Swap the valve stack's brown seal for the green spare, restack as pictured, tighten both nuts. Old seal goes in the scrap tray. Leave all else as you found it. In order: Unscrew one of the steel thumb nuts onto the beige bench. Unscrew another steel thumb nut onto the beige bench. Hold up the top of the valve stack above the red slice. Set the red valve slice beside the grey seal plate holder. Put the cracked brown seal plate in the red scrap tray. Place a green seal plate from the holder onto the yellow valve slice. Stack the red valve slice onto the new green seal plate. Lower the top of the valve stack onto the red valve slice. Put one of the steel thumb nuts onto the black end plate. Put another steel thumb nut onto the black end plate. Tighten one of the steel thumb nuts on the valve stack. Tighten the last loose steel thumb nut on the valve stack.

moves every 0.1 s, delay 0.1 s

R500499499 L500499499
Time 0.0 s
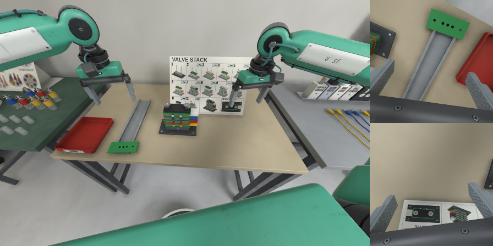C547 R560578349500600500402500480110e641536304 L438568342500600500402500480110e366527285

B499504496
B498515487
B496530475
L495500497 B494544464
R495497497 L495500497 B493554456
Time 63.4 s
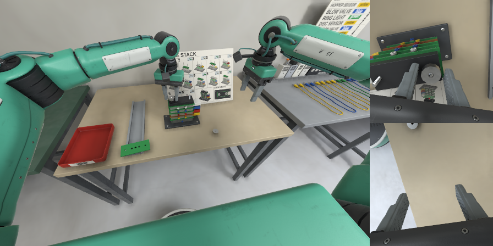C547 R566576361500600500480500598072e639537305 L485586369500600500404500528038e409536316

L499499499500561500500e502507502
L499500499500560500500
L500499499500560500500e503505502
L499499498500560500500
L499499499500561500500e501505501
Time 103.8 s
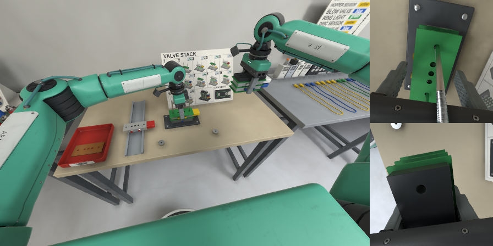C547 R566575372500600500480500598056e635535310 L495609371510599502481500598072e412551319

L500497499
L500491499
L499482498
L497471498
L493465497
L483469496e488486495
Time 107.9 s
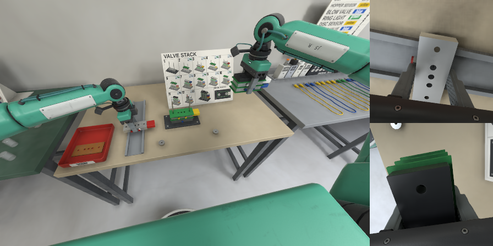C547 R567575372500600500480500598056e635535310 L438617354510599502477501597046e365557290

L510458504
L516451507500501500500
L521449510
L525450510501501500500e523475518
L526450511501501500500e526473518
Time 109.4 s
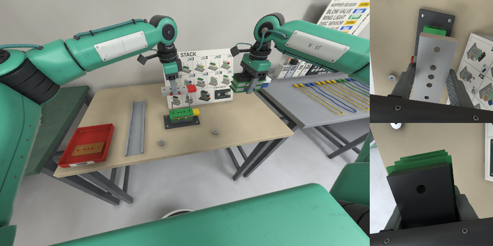C547 R566575372500600500480500598056e635535310 L491575370510599501480501598046e408533315

L510506501
L502504499
L499501499
hold
L499499498
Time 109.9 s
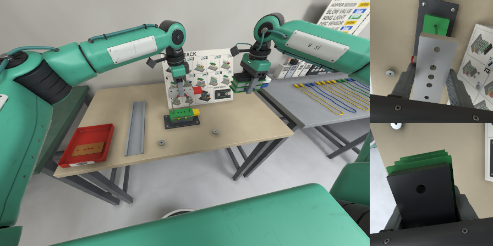C547 R566575372500600500480500598056e635535310 L495578371510599502480500598046e414535317

hold
hold
L498499499500501500500
L498500499
L499502498
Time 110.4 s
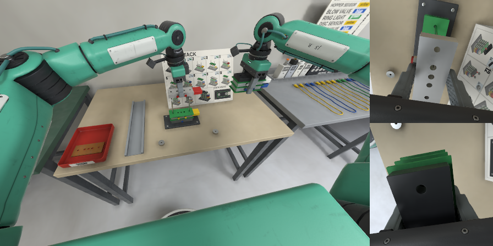C547 R566575372500600500480500598056e635535310 L495579371510599501481501598046e414535317

L499504498501501500500
L499506498
L499506498
L499504498
L499502498
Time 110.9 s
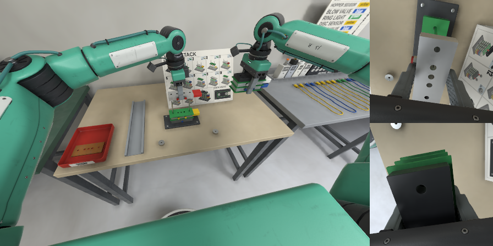C547 R566575372500600500480500598056e635535310 L495582371510599502482500598046e413537317

hold
hold
hold
L499503499
L499510499
L499522498
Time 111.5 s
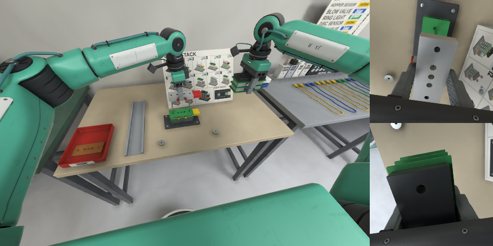C547 R566575372500600500480500598056e635535310 L495584371510599502482500598046e413537317

L499530498500500499500e498515502
L499534498
L499533498
L499527498
L499519499
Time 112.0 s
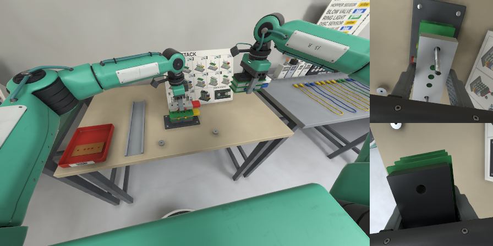C547 R566575372500600500480500598056e635535310 L495600371510599502482500598046e412546318

L499510498
L500504498
hold
L500500499500500500526
L499499499
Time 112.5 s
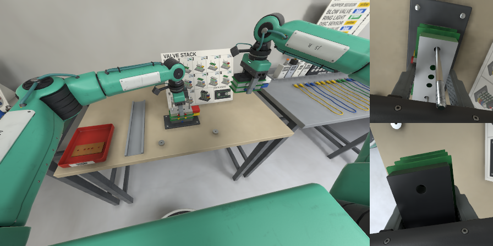C547 R566575372500600500480500598056e635535310 L495606371510599502482500598046e412549318

hold
hold
L499497498
L499489498
L498479498
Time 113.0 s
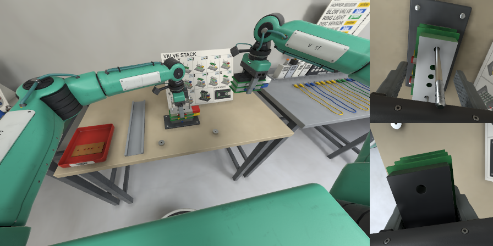C547 R566575372500600500480500598056e635535310 L495606371510599502482500598072e412549318

L493471497500499500500e498485498
L485469496e492483496
L470477493e478489492
L457488490500499500478e465496487
L453496488500494500500e461499484
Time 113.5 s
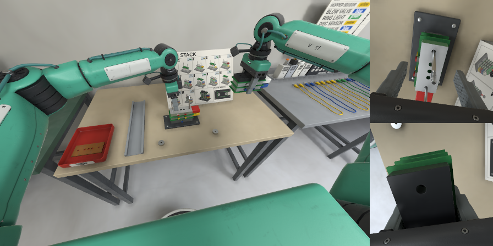C547 R566575372500600500480500598056e634535310 L486594369510599502481500598071e406542316

L457499485500487500500
R496496498 L469500482500476501500
R491497498 L480501479499465502500
R482497498 L491501477498456502500e489491492
R473498498 L496502476498449501500e494488494
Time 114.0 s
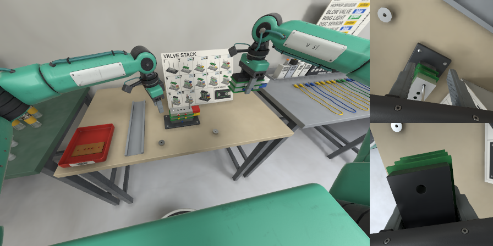C547 R564575372500600500480500598056e634535311 L469594361507600505442500581050e388541308

R463498498 L498501476498446501500e497489496
R456498498 L498502475498446501500e499491497
R452498498 L498501474498446500500e499491497
R451498497 L499502474498446500500e499492497
R450498497 L499501474498447499500e499492497
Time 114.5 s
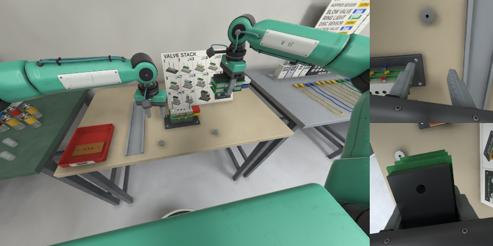C547 R543576371500600500480501598056e623531320 L469595348500600505400500496050e386535305

R450498497 L500502474498447499500e497492496
R450498498 L500502475498446499500e497493496
R450499498 L500503475498448498500e497494496
R450499497 L502510479499455498500
R451498497 L504518483499464499500
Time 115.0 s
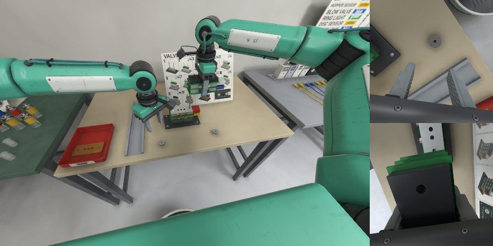C547 R516577370500600499480501598056e604527332 L469597335499600501446500416050e384530302

R456500498 L506527489499477499500
R462501498 L508530495500488499500
R473503498 L507525498
R484504498 L504515499500499500500
R494504498 L503506499
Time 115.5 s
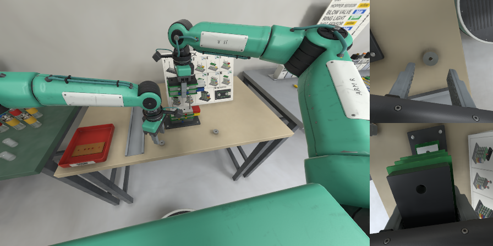C547 R497579370500600499480501598056e586527338 L473611332500600500473500404050e387535305

R499502499
hold
hold
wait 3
R501497498
hold
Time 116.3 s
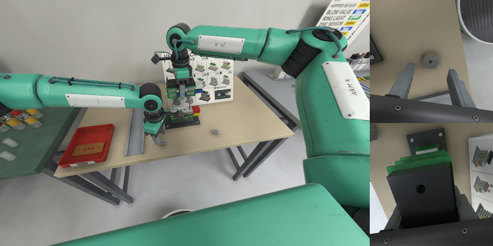C547 R496581370500600500480500598056e584528339 L473612332500600500474500404050e387536306

R501497499
hold
hold
hold
R500499498 L501504499e502500501
R500501498 L501509499
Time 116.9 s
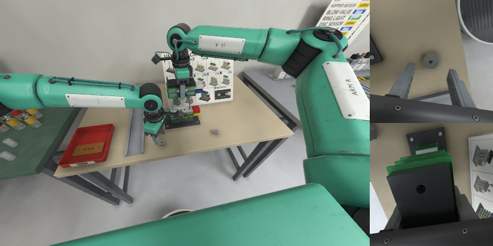C547 R496581370500600500480500598056e584528339 L473612332500600500474500404050e387536306

R500503498 L501514499
R500504498e498501501 L501517500
R500505498e498501501 L501517499
R500505498e498501501 L500514499
R500503498e499503501 L500509499
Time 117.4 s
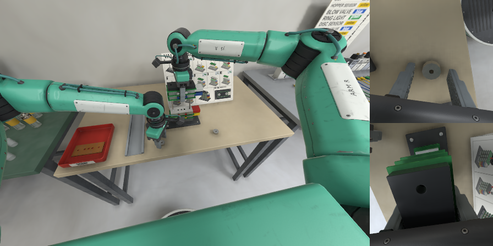C547 R496585370500600500480500598056e585529339 L474620332500600500474500404050e388539307

R500501499e499503501 L500505499
L500502499
hold
hold
L500499498500500500460
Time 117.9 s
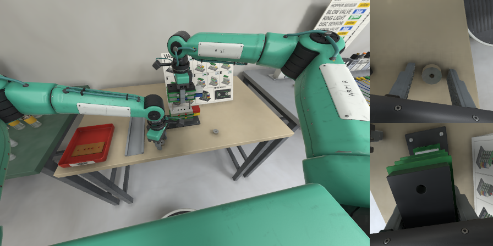C547 R496586370500600500480500598056e585530339 L474623333500600500474500404050e389541308

L500499498500500500460
L500499499500500500463
hold
hold
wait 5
R500500498
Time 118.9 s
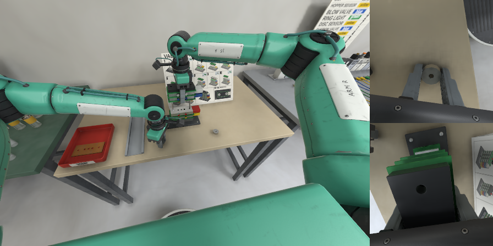C547 R496586370500600500480500598056e585529339 L474623332500600500474500404027e389541308

R500504498
R501510499
R501514499
R500518499
R500519498
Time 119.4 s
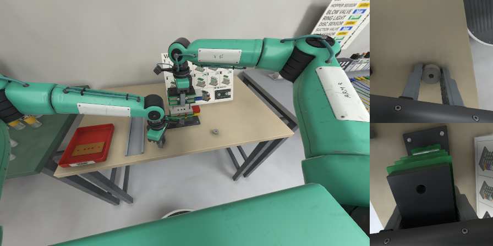C547 R496592370500600500480500598056e585532340 L474623332500600500474500404027e389541308

R500519498
R500517499
R500515499
R501511499
R500506498
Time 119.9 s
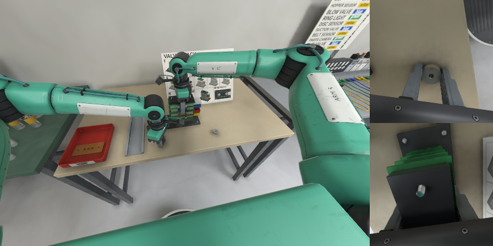C547 R496603370500600499480500598056e585537341 L474623332500600500474500404027e389541308

R500502498
hold
R500500499500500500516
hold
hold
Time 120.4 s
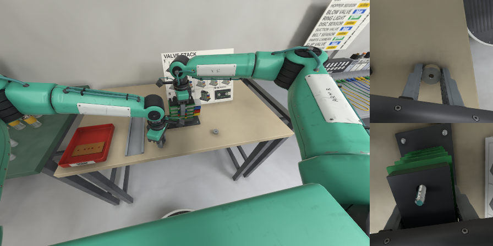C547 R496605370500600500480500598068e585539342 L474623333500600500474500404027e389541308

hold
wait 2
R500497499
R500489499
R500478499
R500464499e499481496
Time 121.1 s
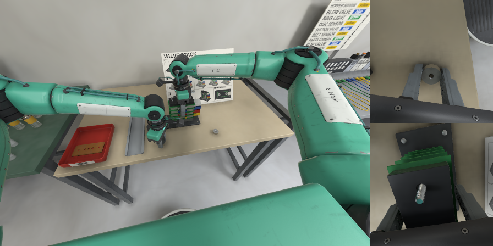C547 R496603370500600500480500598072e585538342 L474623333500600500474500404027e389541308

R500454498
R500451498500498500500
R503456497500494500478
R513468493500483500500
R523482487500471500500 L500498499
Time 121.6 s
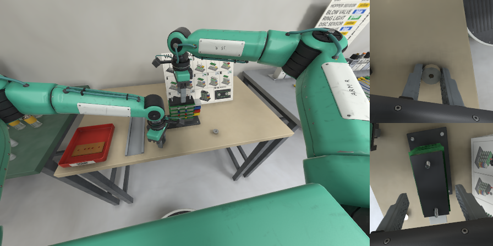C547 R497581369500600500476500597070e585528339 L474623333500600500474500404027e389541308

R533494483500459500500 L501492499
R538502480500451500500e536510490 L501483500501499500500
R540506478500448500500e537512488 L501471502501495500500
R539506478500448500500e538514486 L501461506500490500500
R538509479500451499500 L502454511499483500500
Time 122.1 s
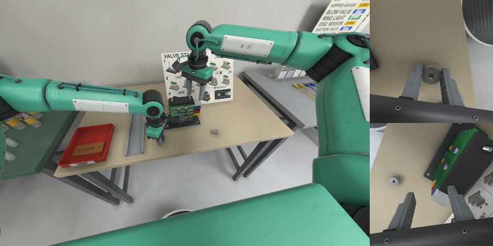C547 R513579361500600500416499554050e603531333 L474616333500600501477501403027e388538307

R536514480500455499500 L503451515500477500500
R531522483499465500500 L504451517500474500500
R526531485499475500500 L504451518500473500500e512470496
R520540488500486499500 L505455520500475501500e523450491
R516545491 L506462523500479501500e534435485
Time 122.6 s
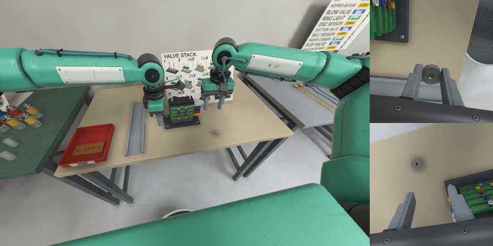C547 R531589352499600500401499485050e621541325 L476591341500600500518500402027e391524305

R513544492 L509470530501485500500e536454492
R512539493500500500500 L512477537501490500500e532484505
R507529495 L514488541501495500500e531505516
R504518497 L514495543e531512519
R501507498 L511501533e525514516
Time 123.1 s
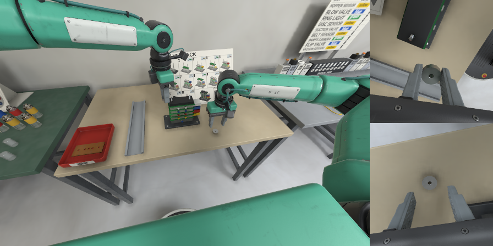C547 R538610348500600500402500480050e627550321 L481576359500600500542500409027e408506304

L507504520e517512512
L503505508e509508507
L500505502
hold
R500499499
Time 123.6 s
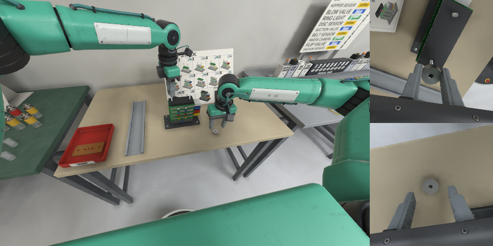C547 R538612348500600500402500480050e627551321 L485578369500600500542500409027e416511308

hold
hold
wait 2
R499499499
R498499499
L498499499
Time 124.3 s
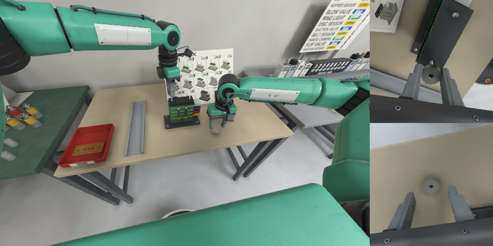C547 R538612348500600500402500480050e627551321 L485579369500600500542501409027e416511308

hold
hold
hold
R500504500 L500500498500501500500
R500509500 L501502498500503500500
R501514499 L501504498500504500500
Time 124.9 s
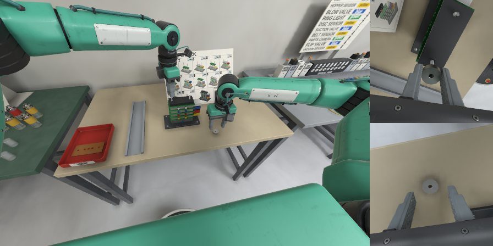C547 R538613348500600500402500480050e627551321 L485579369500600500541500409027e416511309

R501517499 L501505499500503500500
R500516499 L500506499
R499513499 L499506498
R499508499 L499505498
R499505499 L499503499
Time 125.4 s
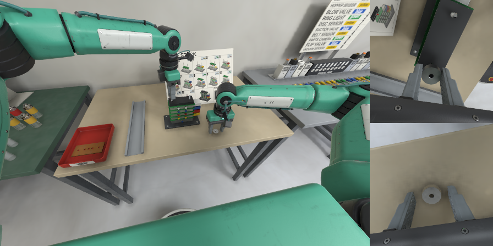C547 R539621348500600500402500480050e627555321 L485582369499600500538500407027e416513309

hold
hold
R500499499500500500460
R500499499500500500460
R500499499500500500463
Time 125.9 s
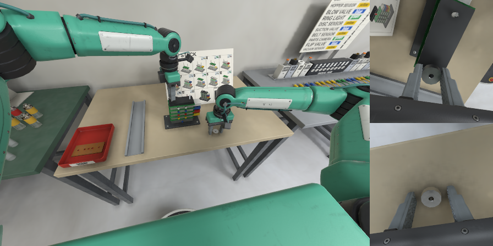C547 R539623348500600500402500480037e627556321 L485583369499600500538500407027e416513310

hold
hold
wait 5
R499491499e498493501 L499501498e501502501
R500481499 L499502498e501503502
R503469501500497500500 L499504498e501504502
